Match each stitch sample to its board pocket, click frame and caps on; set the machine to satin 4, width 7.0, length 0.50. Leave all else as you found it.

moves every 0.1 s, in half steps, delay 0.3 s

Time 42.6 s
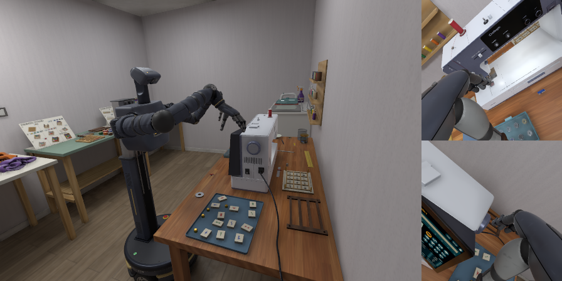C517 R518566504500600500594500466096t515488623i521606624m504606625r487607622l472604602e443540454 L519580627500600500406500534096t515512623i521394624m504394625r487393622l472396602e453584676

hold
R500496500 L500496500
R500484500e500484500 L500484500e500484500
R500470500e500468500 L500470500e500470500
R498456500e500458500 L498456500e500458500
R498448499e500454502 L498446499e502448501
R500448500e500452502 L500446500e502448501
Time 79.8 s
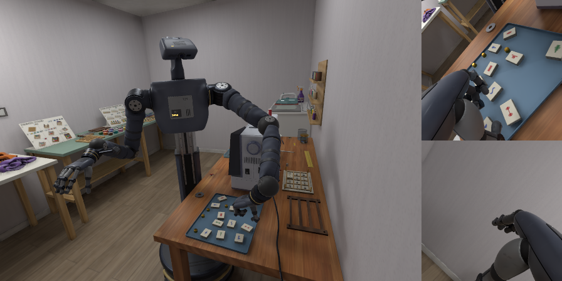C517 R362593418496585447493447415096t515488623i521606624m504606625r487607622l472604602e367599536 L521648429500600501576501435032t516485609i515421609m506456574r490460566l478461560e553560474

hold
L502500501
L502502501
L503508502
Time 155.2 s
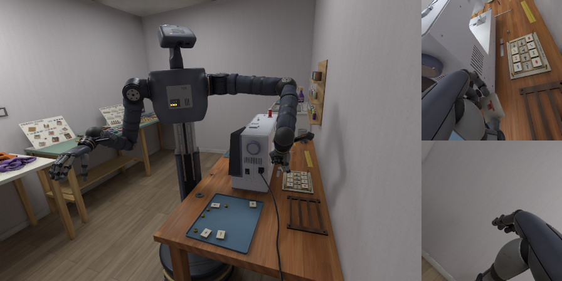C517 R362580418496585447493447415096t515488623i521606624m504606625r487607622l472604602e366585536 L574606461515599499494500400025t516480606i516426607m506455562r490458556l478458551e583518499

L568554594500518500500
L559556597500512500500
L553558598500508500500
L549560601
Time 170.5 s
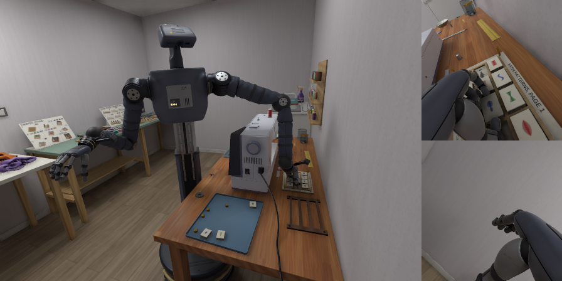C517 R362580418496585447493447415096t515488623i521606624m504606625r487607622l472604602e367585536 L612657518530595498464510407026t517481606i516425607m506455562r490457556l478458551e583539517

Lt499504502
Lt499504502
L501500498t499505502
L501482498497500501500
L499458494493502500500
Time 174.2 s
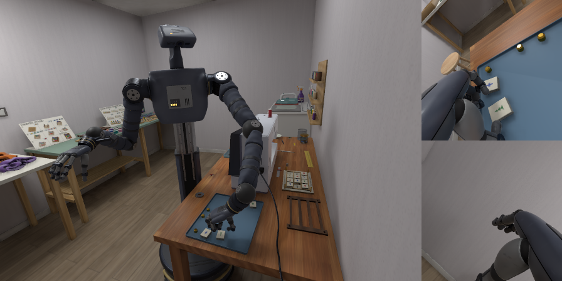C517 R362580418496585447493447415096t515488623i521606624m504606625r487607622l472604602e366585536 L494653422500600501598501478032t516485609i516421609m506456574r490459566l479461559e537562474

hold
hold
L500516500t500497498i500504498
L500530500t501496498i501504498
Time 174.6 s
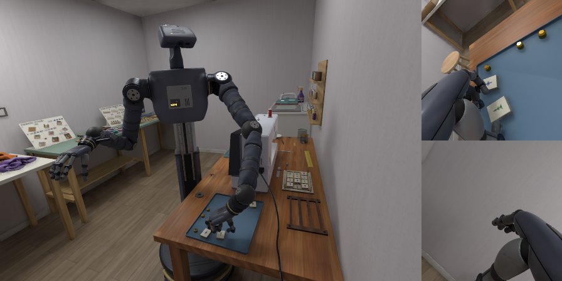C517 R362580418496585447493447415096t515488623i521606624m504606625r487607622l472604602e366585536 L494653422500600500598500478032t516485609i516421609m506456574r490459566l479461559e537562474

L499530502i501504499
L500520500t500499500
L501510498t500498499i501505499m500500499r500500499l500500499
L500504500t500499500i500501500m499500500r500501500l500499500
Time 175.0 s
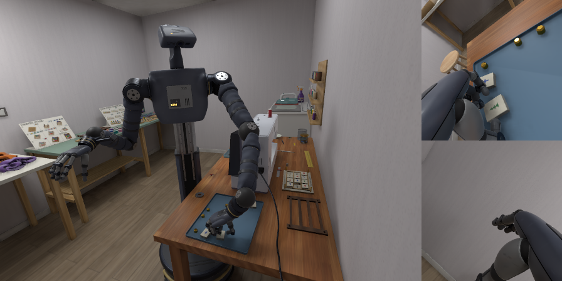C517 R362580418496585447493447415096t515488623i521606624m504606625r487607622l472604602e366585536 L494658422500600500598500478026t516482607i516425608m506456574r490459566l479461559e532564474

Ll500500501
Lr500500501l500500501
Lt500497500i500504500
Lt500496500i500505500m501500500
Lt501495500i501505500
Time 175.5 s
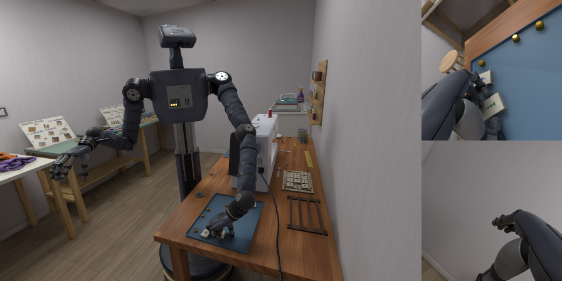C517 R362580418496585447493447415096t515488623i521606624m504606625r487607622l472604602e366585536 L494659422500600500598500478024t516481607i517427608m506456574r490460566l479461560e530564474

Lt501496500i501504500
Lt500499500
Lt499500499i500503499m500500499r500500499l500500499
Lt500497498i501505498m500500497r500500497l500500497
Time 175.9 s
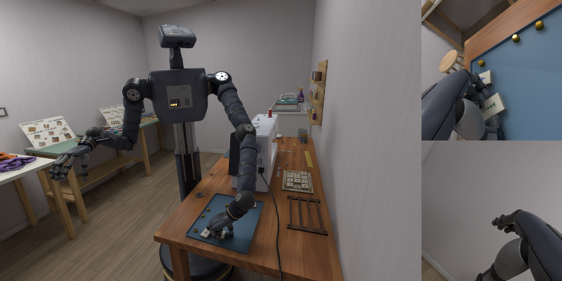C517 R362580418496585447493447415096t515488623i521606624m504606625r487607622l472604602e366585536 L494659422500600500598500478017t517476607i517432608m506456574r490460566l479461560e530564474

Lt501493498i501507497l501500497
L500496500m500500497r500500497
L500482500t500492498i501509497m500500497r500500497l501499497
L501468503498504499500t500492497m500500497
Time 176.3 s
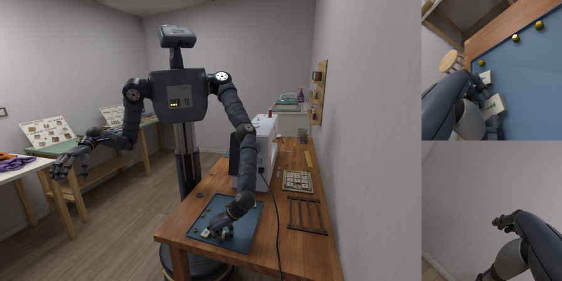C517 R362580418496585447493447415096t515488623i521606624m504606625r487607622l472604602e366585536 L494659422500600500598500478017t517476606i518433608m506456572r490460564l478461558e530564474

L494470520500520500500m500500497r500500497l500500498
L489482538500536500500m500500497r500500497l500500498
L484492551500548500500
L483498556500554500500m500500497r500499498l500499498
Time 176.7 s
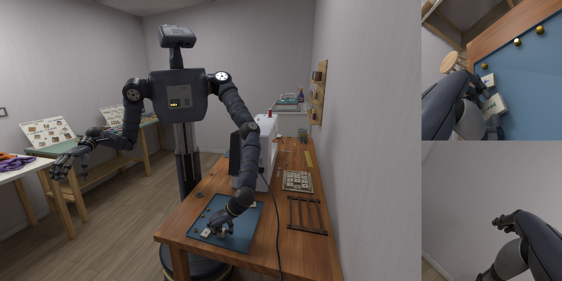C517 R362580418496585447493447415096t515488623i521606624m504606625r487607622l472604602e366585536 L494654423500600500596500472016t517475607i517433608m507456568r490460560l479460555e536562474

L484508551502550501500
L487516542502540501500
L493526526502524501500m500499498r499499499l500499499
L498530511
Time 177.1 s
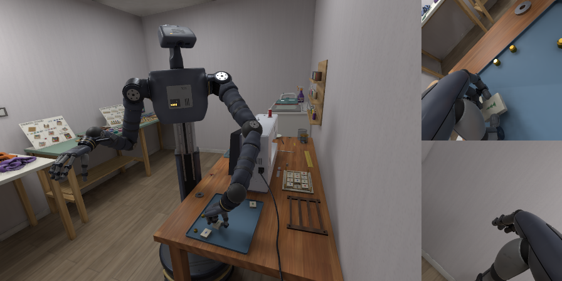C517 R362580418496585447493447415096t515488623i521606624m504606625r487607622l472604602e366585536 L490654434500600499580500440016t517475607i517433608m507456565r491459558l479460552e536562474

L499520502
Lr500499499
hold
hold
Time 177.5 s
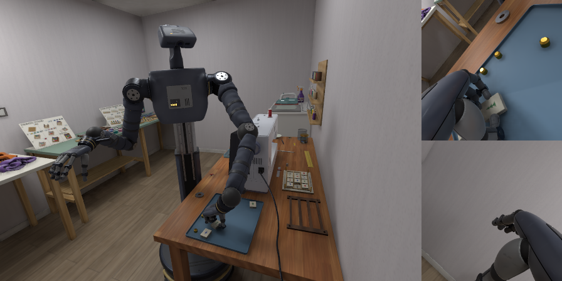C517 R362580418496585447493447415096t515488623i521606624m504606625r487607622l472604602e366585536 L489659437499600500573501432016t517475607i517433608m507455563r490458557l478459552e531564474

L500502500t500494498i501507497
Lt500498499i500503499
Lt500501500i500499500
Lt500503500i500498500
L500500500t500504500i500497500
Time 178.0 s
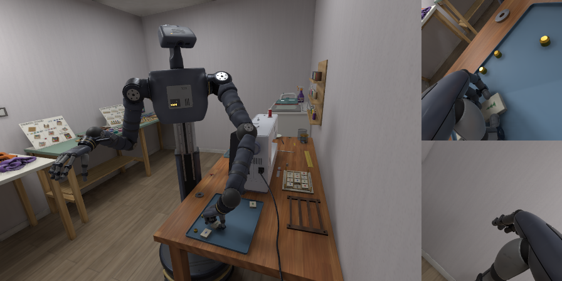C517 R362580418496585447493447415096t515488623i521606624m504606625r487607622l472604602e366585536 L489659437499600500573500432016t517475607i517433608m507455563r490458556l478458551e531564474

Lt499505501i499496500
Lt499503500i499495500m500501505r500500503l500501501
Lm500502507r500501504l500502505
L500496500t500500499m500502508r500502507l500501504
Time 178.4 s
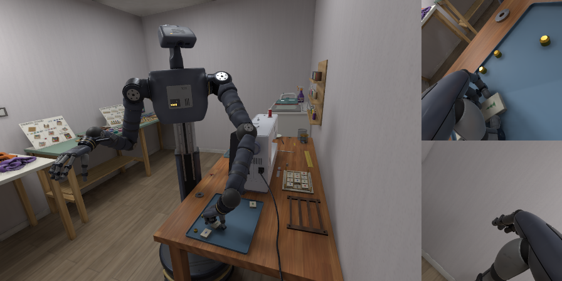C517 R362580418496585447493447415096t515488623i521606624m504606625r487607622l472604602e366585536 L489659437499600500573500432021t517479607i517430608m507455563r490458556l478458551e531564474

L500480500i500500499m500500506
L500464500500502500500m500499504r500501505l501500502
L503464499501518498500r500500502l500500502
L500474500502536497500r500500502l500500502
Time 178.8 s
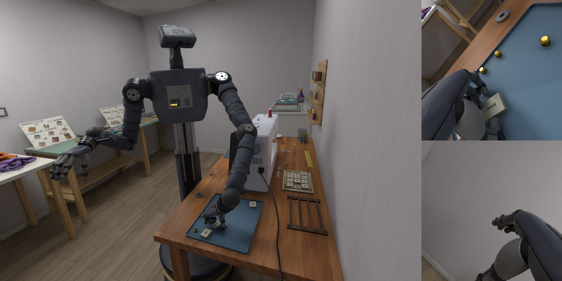C517 R362580418496585447493447415096t515488623i521606624m504606625r487607622l472604602e366585536 L489657437499600500573500432024t517481606i516426608m507457572r490460563l478460556e533563474

L498486499503550495500m500500501l500500502
L498496499503558495500
L498498499504560493500
L500500500503562492500
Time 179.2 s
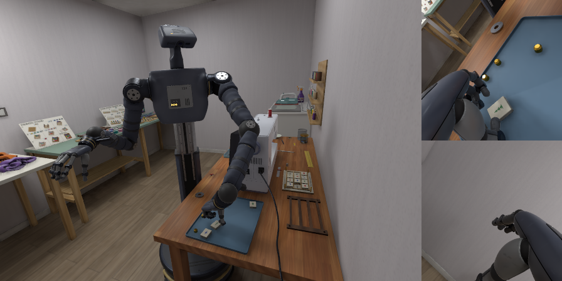C517 R362580418495585447493447415096t515488623i521606624m504606625r487607622l472604602e366585536 L490652437502600501556500417025t517481606i516426607m507456574r490460566l478460558e531560470

L499500502502562494500l501501501
L499500502500562493500
L500500500500560493500
L500500500500560493500
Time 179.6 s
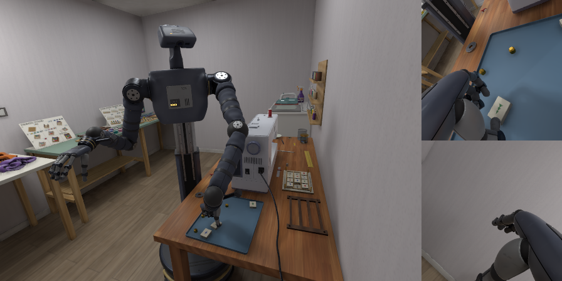C517 R362580418496585447493447415096t515488623i521606624m504606625r487607622l472604602e366585536 L490652437506600501514500401025t517481606i516426607m507456574r490460566l478460559e517559466

L501500503499560494500
L501498503497560493500
L501500503497558493500
L499500502498552496500
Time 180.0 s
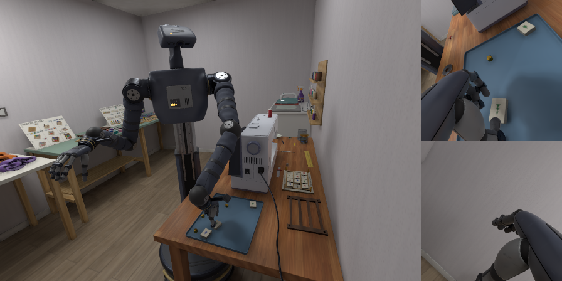C517 R362580418496585447493447415096t515488623i521606624m504606625r487607622l472604602e366585536 L490652437510599497469500405025t517481606i516426607m507456574r490460566l479461560e512557464

L499506502498538496500
L502510501498526496500
L501508503
L502502501500504500500
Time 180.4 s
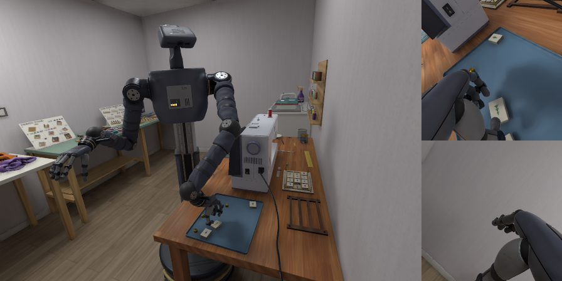C517 R362580418496585447493447415096t515488623i521606624m504606625r487607622l472604602e366585536 L490652437511599491436500423025t517481606i516426607m507456574r490460566l479461560e511556463

L500500500
hold
L500504500t499504501i499495501
L499516502t499505502i499494502
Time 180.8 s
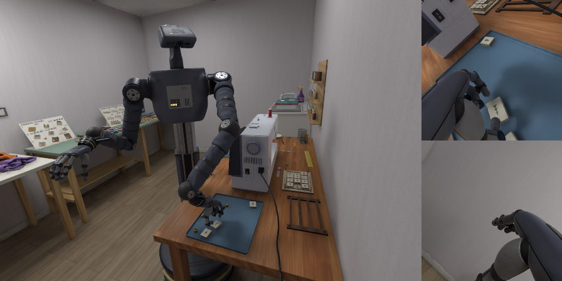C517 R362580418496585447493447415096t515488623i521606624m504606625r487607622l472604602e366585536 L490653437511599490432500427025t517481606i516426607m507456574r490460566l479461560e511556464

L499528502
L498528499e480526520
L500522500e487524520
hold
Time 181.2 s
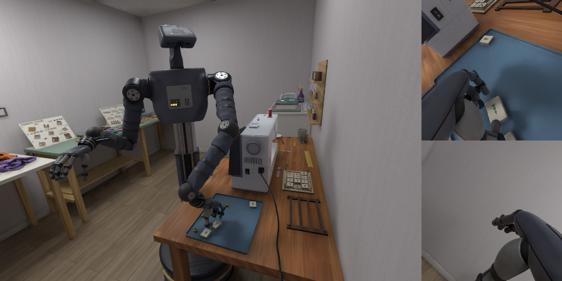C517 R362580418496585447493447415096t515488623i521606624m504606625r487607622l472604602e366585536 L490656437511599490432500427032t516485608i516421609m507456574r490460566l479461560e508558465

L502508501
L503508499500498500500
hold
Lt499501501
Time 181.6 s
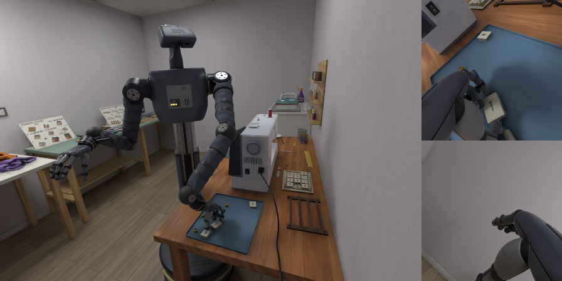C517 R362580419496585447493447415096t515488623i521606624m504606625r487607622l472604602e366585536 L490658437511599489432499427032t516485608i515420609m507456574r490460566l479461560e507561467

L502506501
Lt500497499i501504498
Lt500495499i501505498
hold
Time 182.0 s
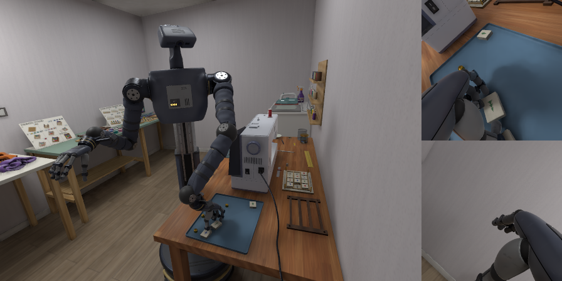C517 R362580418496585447493447415096t515488623i521606624m504606625r487607622l472604602e366585536 L490658437510599488433498426032t516485608i515420609m507456574r490460566l479461560e508561467

Lt501495500i501505500
Lt500497500i500502500m500500499
Lt500496499i500503499m500500497r500500498l500499498
L502502501r500500497l500500497
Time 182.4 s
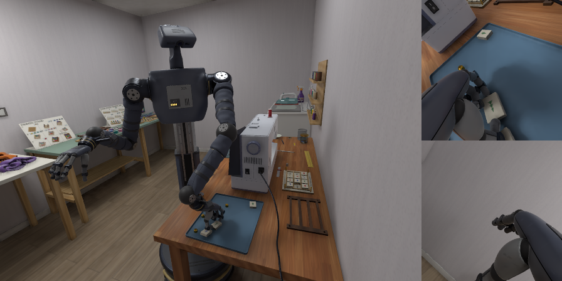C517 R362580418496585447493447415096t515488623i521606624m504606625r487607622l472604602e366585536 L489658437510599488432498426026t516482606i517426607m507456574r490460566l479461560e508561467

L503482502t501495499i501503499m500500497
L508458503m500500497r500500497l500500498
L529434502501498498500i501504499m500500497l500499498
L556424510502494497500t500495499i500505499m500500497r500499497
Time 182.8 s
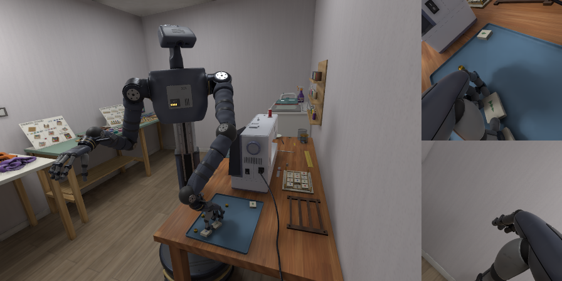C517 R362580418496585447493447415096t515488623i521606624m504606625r487607622l472604602e366585536 L489658437511599489432499426024t516481606i516426607m507456571r490460564l479461557e508561467

L583424515504490498500t500494499i500506498m500500497l500499498
L601432520504488498500
L610434521503486499500t500492498i501508497m500499498r500499498l500499498
L610434521504486498500
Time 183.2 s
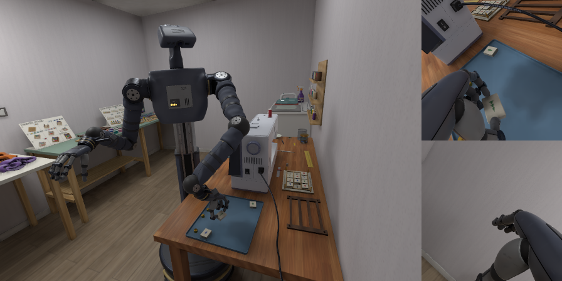C517 R362580418496585447493447415096t515488623i521606624m504606625r487607622l472604602e366585536 L497644439512599490434500424024t517480606i517426608m507456568r490460561l479460555e521554463

L608434520504488498500t500491498i501509498m500499498r500499497l500499498
L608436520504488498500
L608436520504488498500
L608436520504488498500m500500498r499499499l500500499
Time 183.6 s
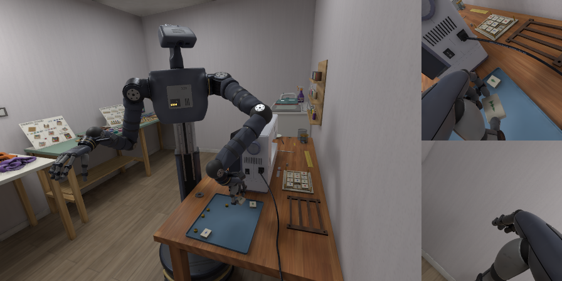C517 R362580418496585447493447415096t515488623i521606624m504606625r487607622l472604602e366585536 L524628444514599493443503418025t516480607i516426607m507455565r490458558l478459553e551540468

L610436521504486498500
L609438523504486498500
L611448531504488498500
L613462539502488497500
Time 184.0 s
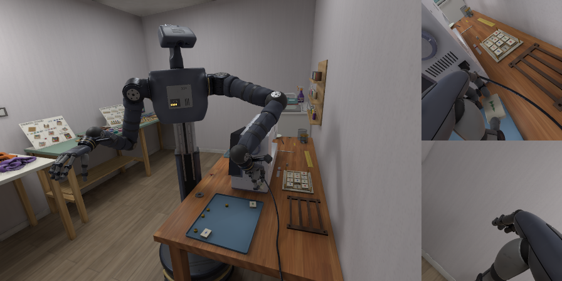C517 R362580418496585447493447415096t515488623i521606624m504606625r487607622l472604602e366585536 L544616448515599496449505414025t516480607i516426608m507455563r490458557l478458551e564532476

L610484554502488497500
L605504566503490499500
L596526576503492499500
L587542582501492498500
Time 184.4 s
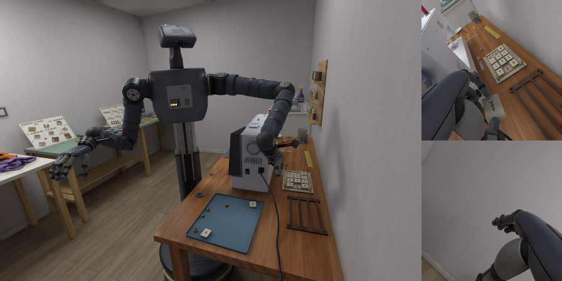C517 R362580418496585447493447415096t515488623i521606624m504606625r487607622l472604602e366585536 L571606457517599500459507409025t516480607i516426608m507455562r490457556l478458551e580522495

L579554584501494498500
L571562586501496498500e513504546
L561570587501496498500e509504534
L553578584e504514527
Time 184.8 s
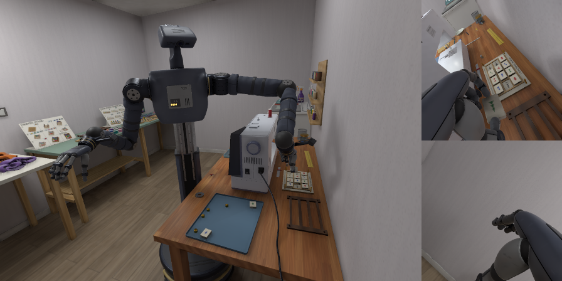C517 R362580418496585447493447415096t515488623i521606624m504606625r487607622l472604602e366585536 L590614474517598502464508407025t516480607i516426608m507455562r490457556l478458551e586522510

L545586581500498500500
L538590582
L531590574
L524584563
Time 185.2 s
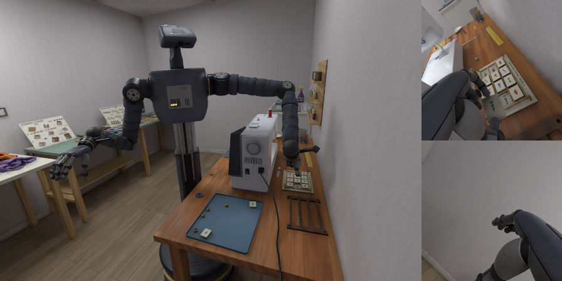C517 R362580418496585447493447415096t515488623i521606624m504606625r487607622l472604602e366585536 L600629490518598503466509407025t516480607i516426608m507455562r490457556l478458551e587523515

L514574538
L505560518
L501534506
hold
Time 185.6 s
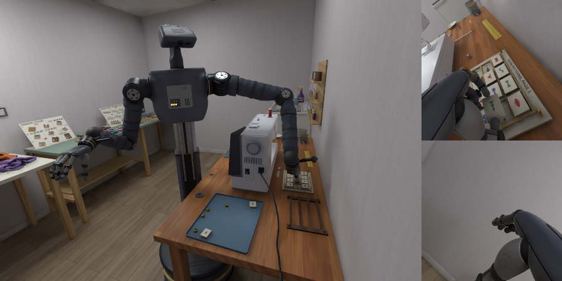C517 R362580418496585447493447415096t515488623i521606624m504606625r487607622l472604602e366585536 L607649506518598503466509406025t516480607i516426608m507455562r490457556l478458551e585534514

hold
L500498500
L500498500499500497500
L497498501497502491500
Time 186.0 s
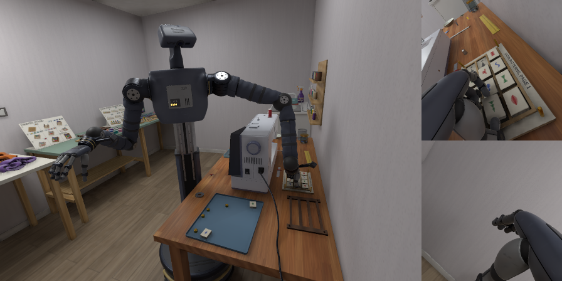C517 R362580418496585447493447415096t515488623i521606624m504606625r487607622l472604602e366585536 L607654506518598503466509406025t516480607i516426608m507455562r490457556l478458551e583537512

L496498502491506485500
L496502502
L497508501496502495500
L500510496
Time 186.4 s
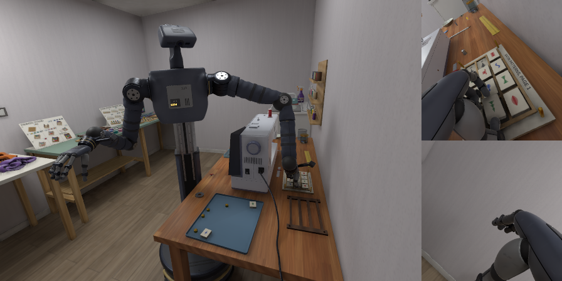C517 R362580418496585447493447415096t515488623i521606624m504606625r487607622l472604602e366585536 L607653506524597500465508407025t516480607i516426608m507455562r490457556l478458551e583537513

L503506492
L500504496497500491500
L497504498494502484500
L496502502494502487500
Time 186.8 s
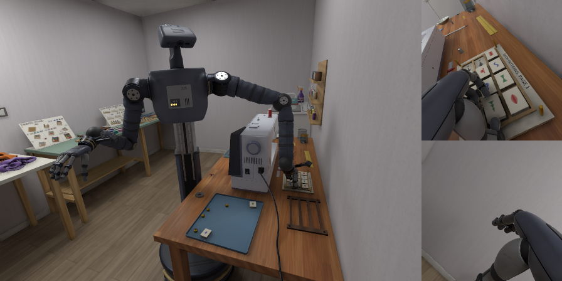C517 R362580418496585447493447415096t515488623i521606624m504606625r487607622l472604602e366585536 L607655506526597498464508407025t516480607i516426608m507455562r490457556l478458551e583538512

hold
L500500500
hold
hold
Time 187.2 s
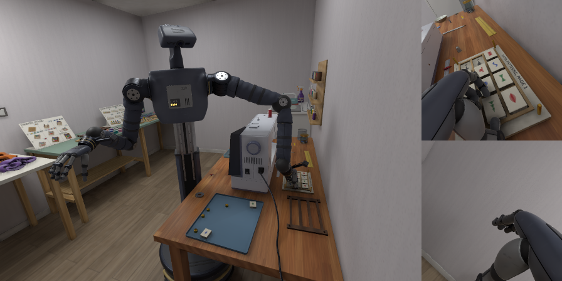C517 R362580418496585447493447415096t515488623i521606624m504606625r487607622l472604602e366585536 L607655506534594494464507407025t516480607i516426608m507455562r490457556l478458551e582539511

hold
Lt500496499i501505498
Lt500501500i500501500
Lt500502500i500498500
Lt499503500i500497500
Lt499505501i499494500m500500501r500500501l500500501
Li499495501m500501505r500500502l501502503
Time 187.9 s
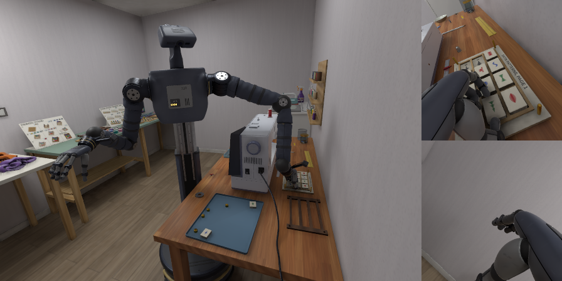C517 R362580418496585447493447415096t515488623i521606624m504606625r487607622l472604602e366585536 L607655505534594494464507407025t516480607i516427608m507455562r490457556l478458551e582540511

Lt500502501i499497501m500501506r500502506l500501503
Lm500500506r500501504l501502505
L502488501501500506500m500500506l500500503
L504466500505500515500m500500505r500500502l500500503
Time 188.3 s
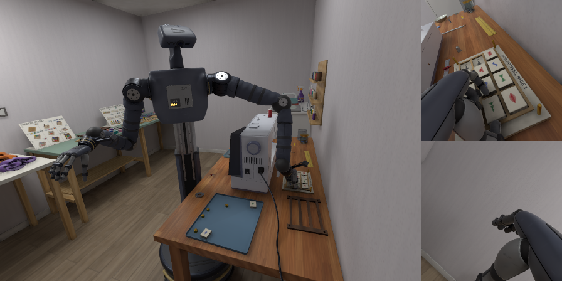C517 R362580418496585447493447415096t515488623i521606624m504606625r487607622l472604602e366585536 L607655505534594494464507407032t515486608i516421609m507456565r490458558l478459553e582540511

L501442487506500523500m500501504l500500502
L498426466505500525500r500500502e523440524
L493422436504502519500r500500502l501500501
L489430410l501500501
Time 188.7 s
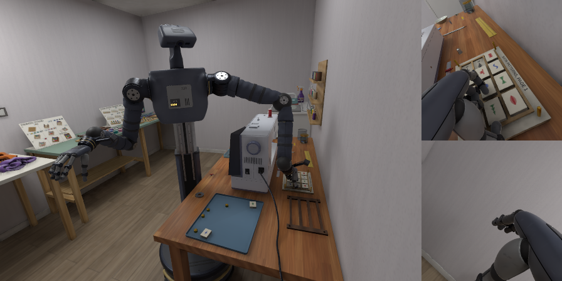C517 R362580418496585447493447415096t515488623i521606624m504606625r487607622l472604602e366585536 L607651505527596496463507407033t515486608i515420609m507456573r490459562l478460557e585533515

L477438395r500500502
L462442392500498500500r500501501
L445446398l500501501
L429452407r500501501
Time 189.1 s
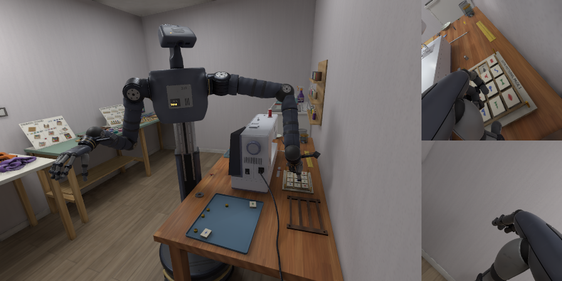C517 R362580418496585447493447415096t515488623i521606624m504606625r487607622l472604602e367585536 L605635491516599498462505408032t515486608i515420609m507457574r490459565l478460559e587526514

L418458414500498500500e477496435
L410462418500496500500
L406462420
L402464427500496500500
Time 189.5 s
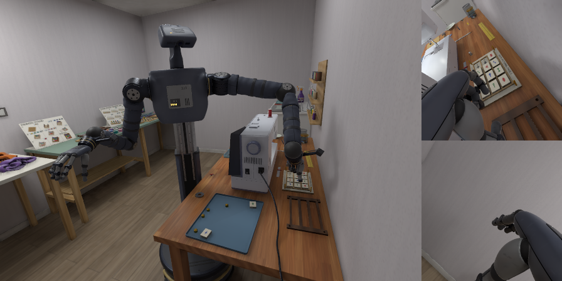C517 R362580418496585447493447415096t515488623i521606624m504606625r487607622l472604602e367585536 L595625472516599498463505407032t515486608i515420609m507457574r490460566l478461560e584526506

L396470447498494499500
L386476477497490501500
L386486515496486502500
L394500550496484502500
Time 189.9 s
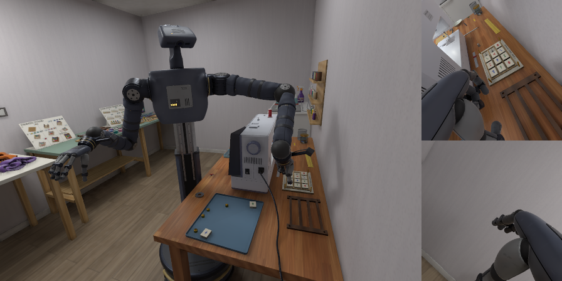C517 R362580418496585447493447415096t515488623i521606624m504606625r487607622l472604602e366585536 L572616454516599499466504406032t515486608i515420609m507457574r490460566l478461560e576526489

L406522572497484501500
L417548577497484501500e491528499
L436576563498488503500
L458602539499492502500
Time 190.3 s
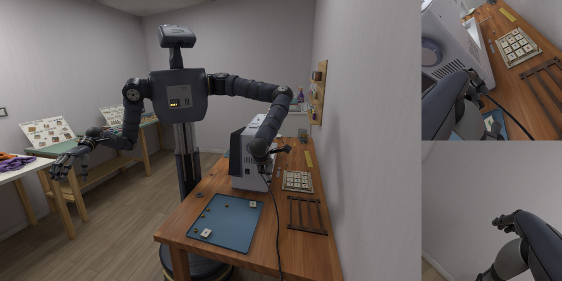C517 R362580418496585447493447415096t515488623i521606624m504606625r487607622l472604602e366585536 L549614458516599498475502403032t515486608i515420609m507457574r490460566l478461560e574529487

L480616520
L493616507
L499600502
L500576500499500502500
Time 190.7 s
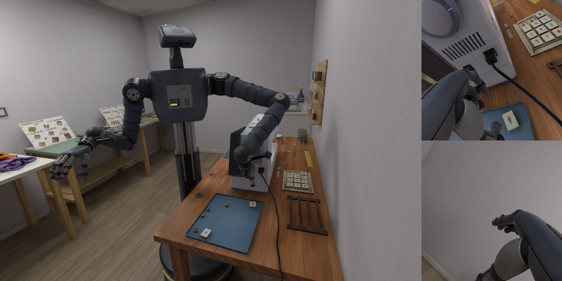C517 R362580418496585447493447415096t515488623i521606624m504606625r487607622l472604602e366585536 L537632469517599498483501401032t515486608i515420609m507457574r490460566l478461560e568540484

L500548500
L502520501
L502504501
hold
